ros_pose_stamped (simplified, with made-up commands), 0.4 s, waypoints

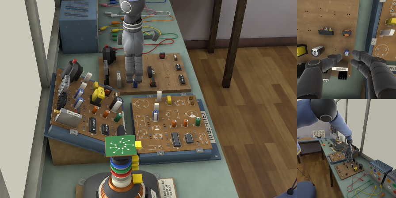R 826 -92 829, 0 0 -100, -27 96 0, 25, tips 0 -25 177, 15 24 179, -15 22 178. Base. Camera 623 946 1591, 11 -76 -64, -99 -16 3
pose: {position: {x: 0.8264, y: -0.0919, z: 0.8291}, orientation: {x: 0.137, y: -0.991, z: 0.001, w: 0.002}}
gripper: {position: 0.0253}
thumb: {thumb_x: 0.0000, thumb_y: -0.0246, thumb_z: 0.1766}
index: {index_x: 0.0152, index_y: 0.0238, index_z: 0.1785}
middle: {middle_x: -0.0152, middle_y: 0.0225, middle_z: 0.1777}
base: {forward: 0.0000, left: 0.0000, turn_left: 0.000}

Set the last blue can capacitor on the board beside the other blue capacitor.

pose: {position: {x: 0.8259, y: -0.0920, z: 0.8050}, orientation: {x: 0.137, y: -0.991, z: 0.001, w: 0.002}}
thumb: {thumb_x: 0.0000, thumb_y: -0.0248, thumb_z: 0.1765}
index: {index_x: 0.0152, index_y: 0.0236, index_z: 0.1784}
middle: {middle_x: -0.0152, middle_y: 0.0226, middle_z: 0.1776}
